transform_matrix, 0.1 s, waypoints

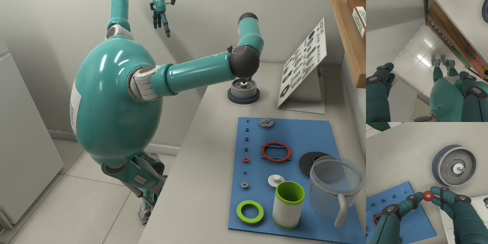R 481 -199 151, -1 -1 -100, 82 58 -1, 13, tips 0 -15 145, 12 14 146, -12 16 147. L 287 236 278, 0 0 -100, 0 -100 0, 126, tips 0 75 145, 12 -74 147, -12 -74 147. Base. Camera -142 -1112 767, 27 75 -60, 91 -40 -9
right matrix: -0.576 0.817 -0.011 0.481 0.817 0.576 -0.006 -0.199 0.002 -0.012 -1.000 0.151; gripper: 0.013; thumb: 0.000 -0.015 0.145; index: 0.012 0.014 0.146; middle: -0.012 0.016 0.147
left matrix: 1.000 0.001 0.001 0.287 0.001 -1.000 0.000 0.236 0.001 0.000 -1.000 0.278; gripper: 0.126; thumb: 0.000 0.075 0.145; index: 0.012 -0.074 0.147; middle: -0.012 -0.074 0.147
base: 0.000 0.000 0.000

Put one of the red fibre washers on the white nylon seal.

right matrix: -0.596 0.803 -0.007 0.525 0.803 0.596 -0.003 -0.122 0.002 -0.008 -1.000 0.168; gripper: 0.001; thumb: 0.000 -0.004 0.141; index: 0.012 0.007 0.144; middle: -0.012 0.009 0.144
left matrix: 1.000 0.001 0.000 0.287 0.001 -1.000 -0.001 0.236 0.000 0.001 -1.000 0.278
